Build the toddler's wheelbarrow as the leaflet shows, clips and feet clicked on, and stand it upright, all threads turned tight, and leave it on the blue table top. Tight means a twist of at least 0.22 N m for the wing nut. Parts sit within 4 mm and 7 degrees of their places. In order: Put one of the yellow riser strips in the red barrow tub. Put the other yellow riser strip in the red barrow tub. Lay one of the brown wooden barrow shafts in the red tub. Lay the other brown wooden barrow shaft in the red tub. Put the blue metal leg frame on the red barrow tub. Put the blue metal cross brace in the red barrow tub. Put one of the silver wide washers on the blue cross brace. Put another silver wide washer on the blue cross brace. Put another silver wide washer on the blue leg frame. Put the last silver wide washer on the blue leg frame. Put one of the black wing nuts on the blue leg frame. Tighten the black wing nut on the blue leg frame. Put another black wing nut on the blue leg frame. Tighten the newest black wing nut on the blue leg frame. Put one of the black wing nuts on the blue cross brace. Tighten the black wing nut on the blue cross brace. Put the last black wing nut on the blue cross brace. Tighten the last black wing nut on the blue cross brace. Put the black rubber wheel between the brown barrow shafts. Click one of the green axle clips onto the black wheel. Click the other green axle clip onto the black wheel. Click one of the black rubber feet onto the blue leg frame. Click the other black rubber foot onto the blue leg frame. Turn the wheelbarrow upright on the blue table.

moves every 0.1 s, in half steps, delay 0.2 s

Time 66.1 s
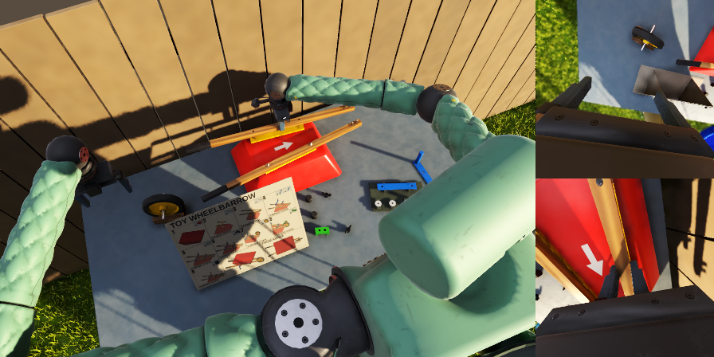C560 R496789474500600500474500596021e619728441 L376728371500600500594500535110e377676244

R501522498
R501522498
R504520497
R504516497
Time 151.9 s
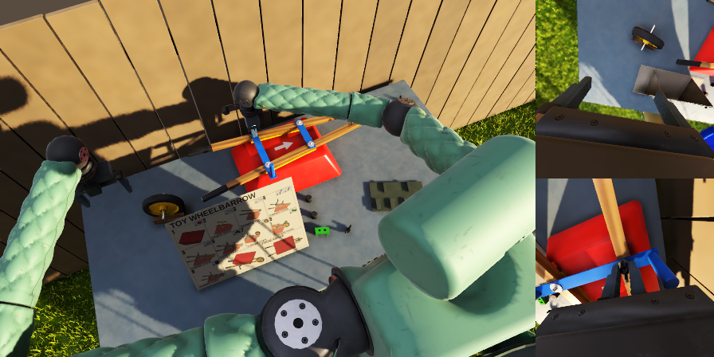C560 R470789467500600500482500598016e593734434 L376729371500600500594500535110e377676244

R503500499500502500500
R503500499500502500526
hold
hold
R503498499
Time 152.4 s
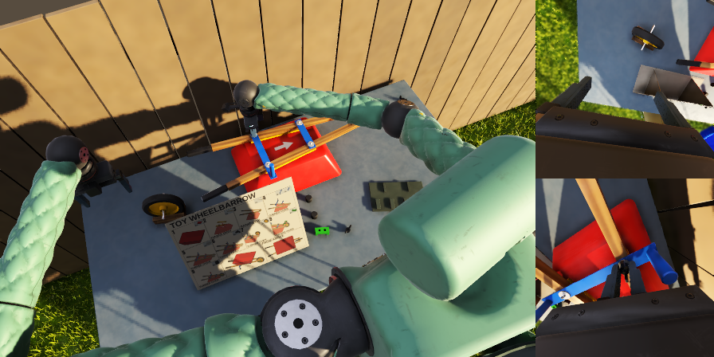C560 R470789467500600500490500599024e592735434 L376729371500600500594500535110e377676244

R504494497502498501500
R504486497502464501500
R503476499500418500500
R503468499500392500500
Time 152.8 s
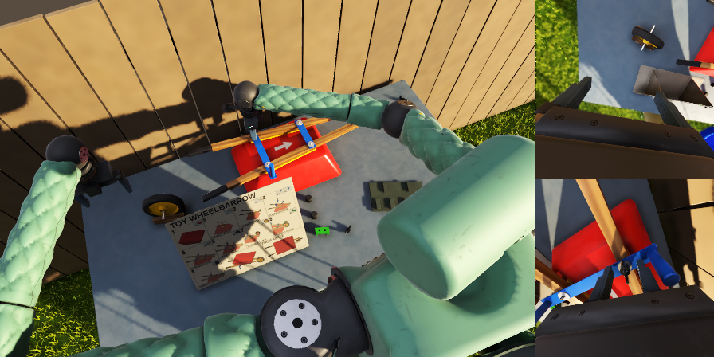C560 R470789467500600500486500599042e593735434 L376729371500600500594500535110e377676244

R503468499500388500500
R504478497500386500500
R501488498500382500500
R501496498500384500500
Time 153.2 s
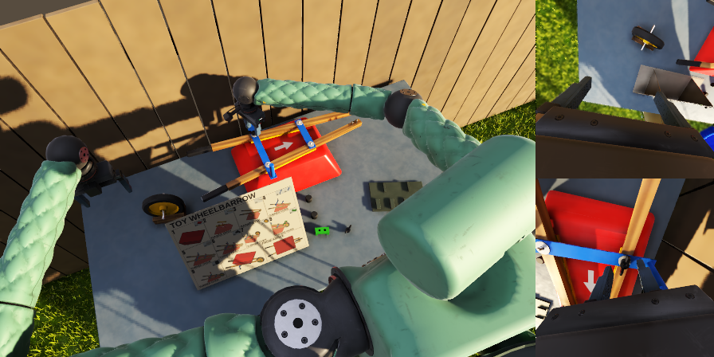C560 R470784467500600500421500562042e594727438 L376728371500600500594500535110e377676244

R503494499500386500500
R504496497498386499500
R503496499500388500500
R503496499499384502500
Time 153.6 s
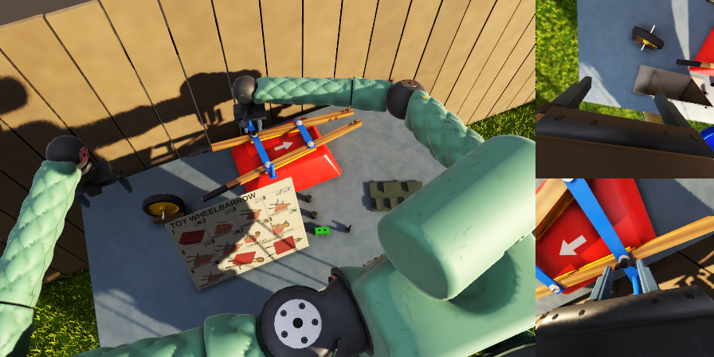C560 R470783467500600500402500482042e594720440 L376729371500600500594500535110e377676244

R504496500499384502500
R503496499500384500500
R504498497500384500500
R501496498500386500500e479492498
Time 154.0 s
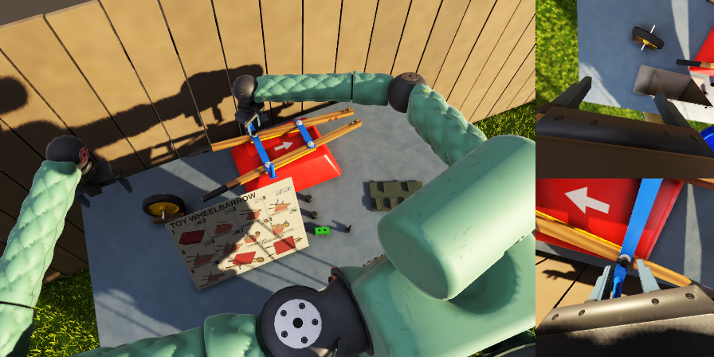C560 R470783467500600500448500415042e594715442 L376728371500600500594500535110e377676244

R503496499500386500500
R504498497500382500500
R503496499500384500500
R503496499500386500500
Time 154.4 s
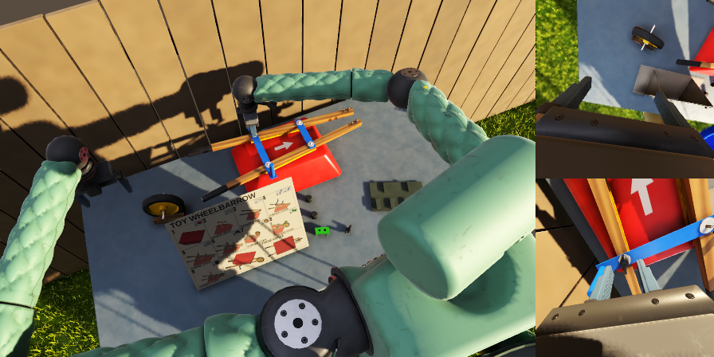C560 R470783467500600500529500404042e594712443 L376729371500600500594500535110e377676244

R503496499500384500500
R504498497500386500500
R503496499499386502500
R503496499500384500500
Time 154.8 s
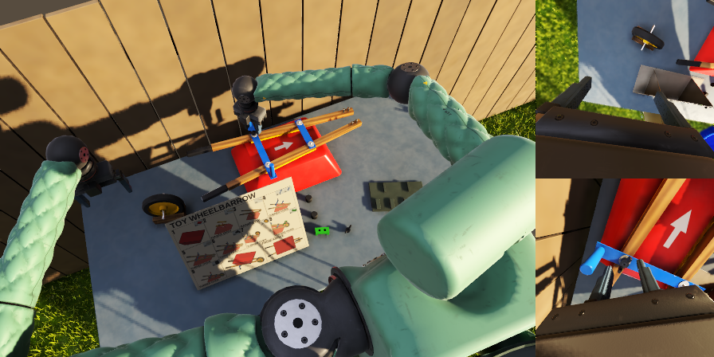C560 R470783467500600500590500457042e594707444 L376728371500600500594500535110e377676244

R503496499500386500500
R502496496500386500500
R503496499500386500500
R503496499500384500500
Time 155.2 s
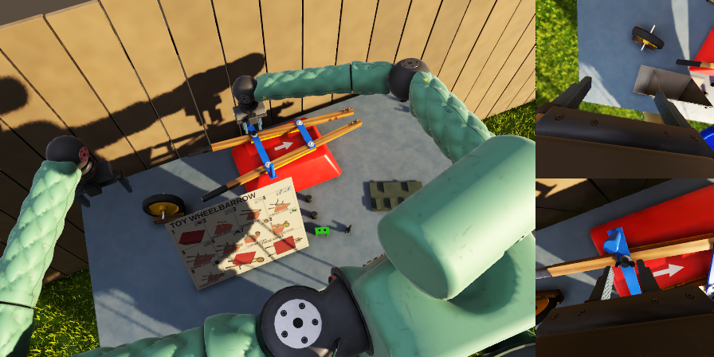C560 R470783467500600500592500539042e593704445 L376728371500600500594500535110e377676244

R503496499500386500500
R504496497500420500500
R503496499500466500500
hold
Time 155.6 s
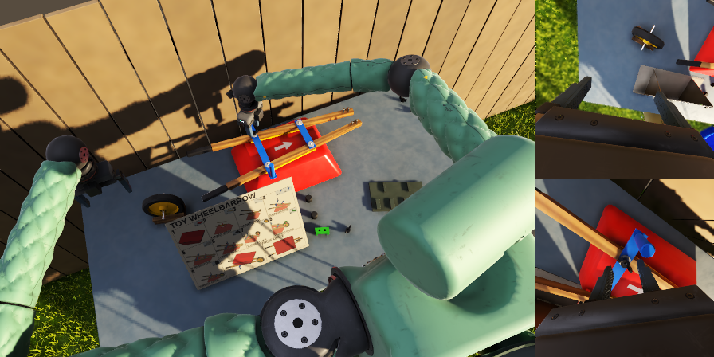C560 R470783467500600500535500594042e593701445 L376729371500600500594500535110e377676244

hold
R504514497
R504530497500500500494
R502528496
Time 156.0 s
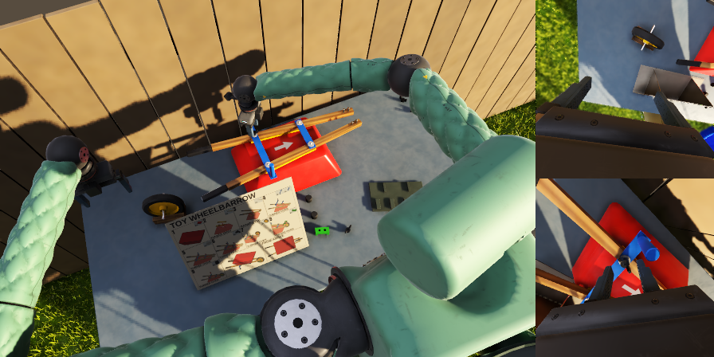C560 R470783467500600500529500596042e593701446 L376729371500600500594500535110e377676244

R501510498500500500460
hold
hold
hold
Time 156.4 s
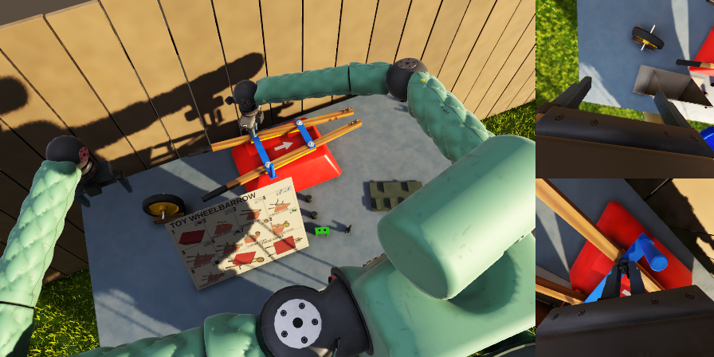C560 R470788467500600500529500596015e592704445 L376729371500600500594500535110e377676244

R503498499500508500500
R503498499500546500500
R503498499502588501500
R503498499500608500500
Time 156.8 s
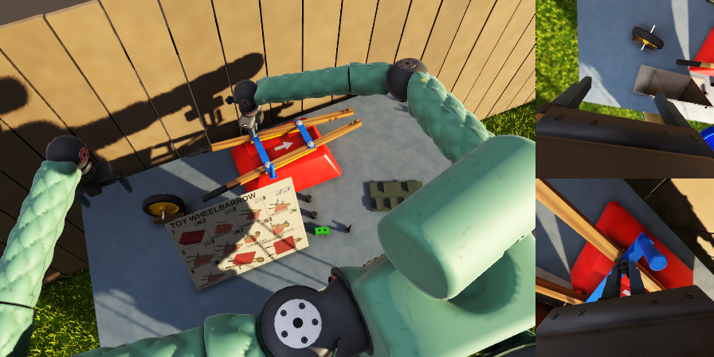C560 R470788467500600500534500594015e592704445 L376728371500600500594500535110e377676244

R504498497500612500500e488530489
R504498497500610500500e487544486
R504498497500614500500
R504498497500614500500
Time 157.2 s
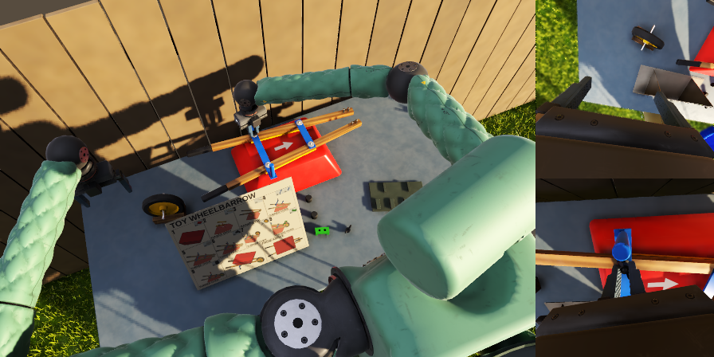C560 R470789467500600500590500544015e593706444 L376729371500600500594500535110e377676244

R502498496500610500500
R502498496500612500500
R502498496500612500500
R501498498500610500500
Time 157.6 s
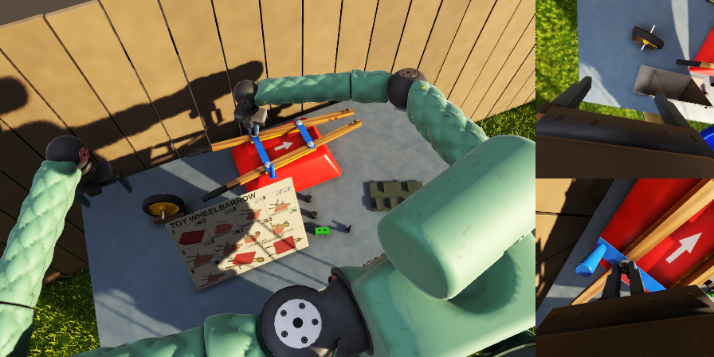C560 R470789467500600500593500464015e593712443 L376728371500600500594500535110e377676244

R501498498500610500500e483532484
R501498498500610500500
R501498498500614500500
R501498498500612500500
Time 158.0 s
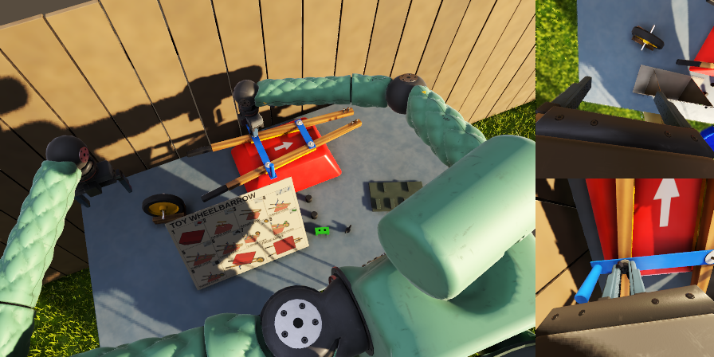C560 R470789467500600500538500408015e594716442 L376728371500600500594500535110e377676244

R501498498500612500500
R501498498500612500500
R501498498500614500500
R501498498500614500500
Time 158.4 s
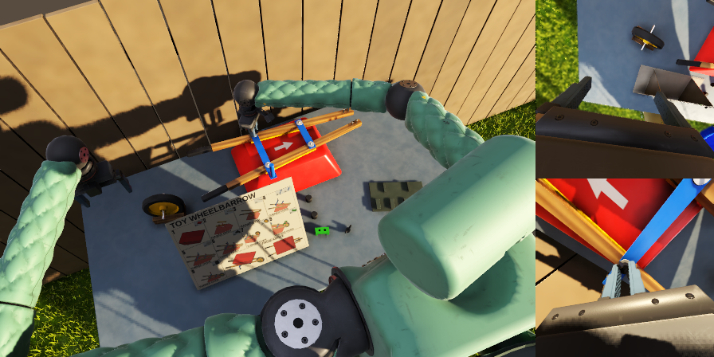C560 R470789467500600500458500409015e594721440 L376728371500600500594500535110e377676244

R501498498500616500500
R501498498500618500500e479536480
R501498498500616500500
R501498498500618500500
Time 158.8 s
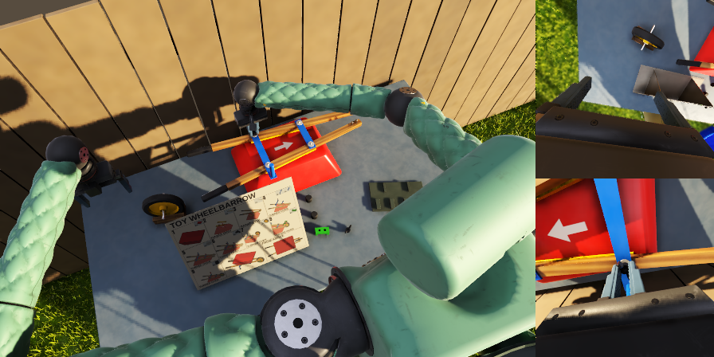C560 R470789467500600500404500471015e594726438 L376729371500600500594500535110e377676244

R501498498500616500500
R503498499500616500500
R503498499500618500500
R503498499500618500500e474540473
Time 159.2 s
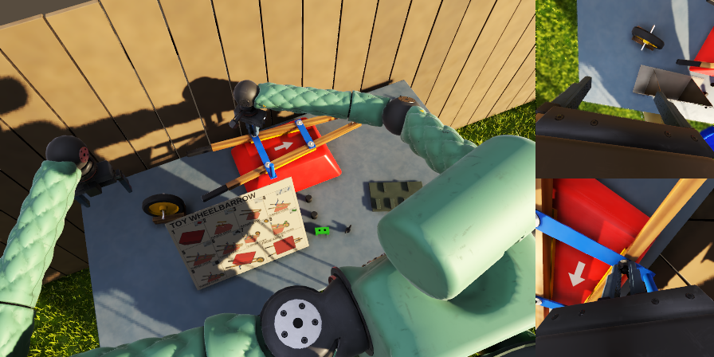C560 R470789467500600500415500553015e593733435 L376728371500600500594500535110e377676244

R504498497500612500500
R502498496500576500500
R502498496500528500527
hold
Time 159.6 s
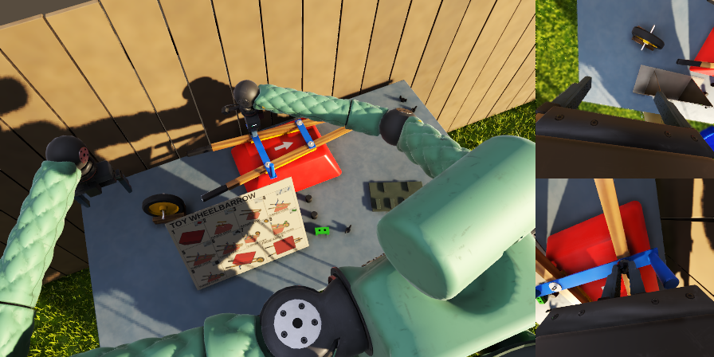C560 R470789467500600500480500598015e592741431 L376729371500600500594500535110e377676244

hold
hold
hold
hold
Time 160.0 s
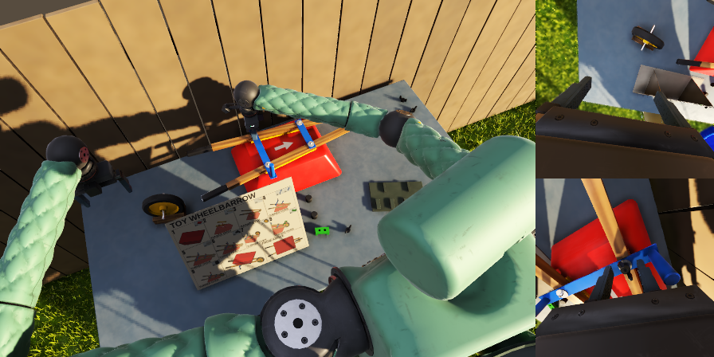C560 R470789467500600500486500599042e591742430 L376728371500600500594500535110e377676244

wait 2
R503486499500452500500
R503476499500402500500
R503470499499382502500
R502474496499384502500
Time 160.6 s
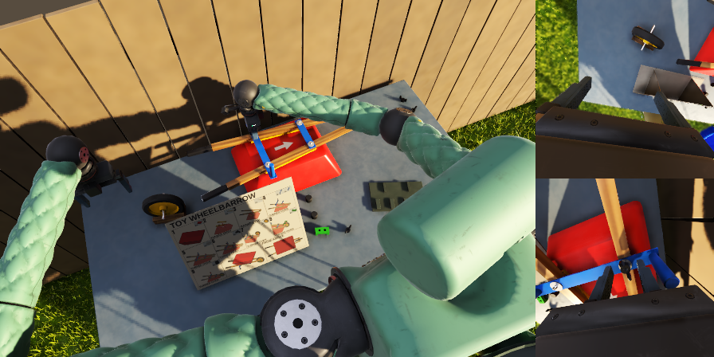C560 R470787467500600500463500593042e592741431 L376729371500600500594500535110e377676244

R504482497500384500500
R503490499500384500500
R503494499500384500500
R501496498500384500500
